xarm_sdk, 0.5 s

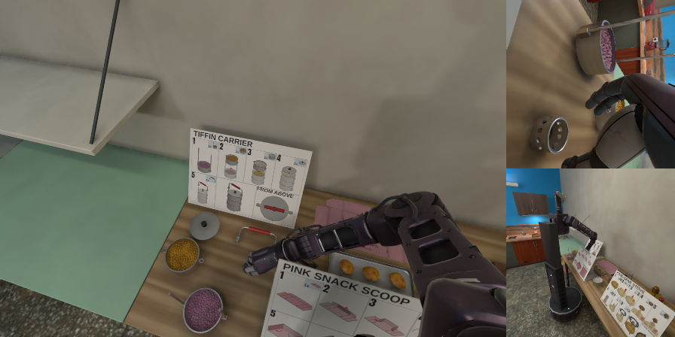R 355 -40 72, 46 30 -84, -54 84 0, 59, tips 13 3 104, 20 75 105, 5 75 105, -8 34 56, -18 32 50. Base. Camera 126 -9 818, 62 -5 -78, -8 -100 0
arm.set_servo_cartesian([355.2, -39.6, 72.2, 179.8, 33.2, -147.7])
arm.set_gripper_position(622)
arm.move_thumb(12.7, 3.4, 104.2)
arm.move_index(19.7, 74.6, 105.3)
arm.move_middle(5.0, 75.3, 105.1)
arm.move_ring(-8.1, 33.7, 55.6)
arm.move_little(-17.7, 32.4, 50.1)
base.move(0.0, 0.0, 0.0)

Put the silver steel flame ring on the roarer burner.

arm.set_servo_cartesian([368.0, -30.4, 28.1, 179.8, 33.1, -147.7])
arm.set_gripper_position(551)
arm.move_thumb(12.7, 10.4, 104.2)
arm.move_index(19.7, 71.6, 105.3)
arm.move_middle(5.0, 72.3, 105.1)
arm.move_ring(-8.2, 33.9, 55.3)
arm.move_little(-17.4, 32.5, 49.8)
base.move(-0.1, 0.0, 0.0)
